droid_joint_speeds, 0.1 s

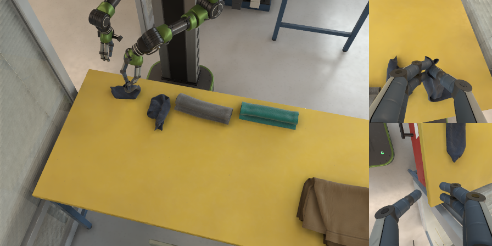R joints 13 -31 120 -3 -104 -13, 290 -261 894, 43 0 -90, 90 0 43, 33, tips 0 -26 145, 12 25 147, -12 24 146. L joints -34 -7 109 29 -55 91, 487 -66 1000, 64 -13 -76, -20 -98 0, 0, tips 0 6 145, 12 -7 147, -12 -6 147. Torso joints 768. Base. Camera 1323 444 2328, -45 -14 -88, -24 97 -3

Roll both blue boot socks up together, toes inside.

[0.00, 0.00, 0.00, 0.00, 0.00, 0.00, 0.73, 0.000, 0.000, 0.000, 0.000, 0.000, 0.000, 0.000, 0.000, 0.000, -0.17, 0.24, -0.24, -0.49, 0.18, 0.64, 1.00, 0.000, 0.000, 0.000, 0.000, 0.000, 0.000, 0.000, 0.000, 0.000, 0.000, 0.000, 0.000, 0.00]
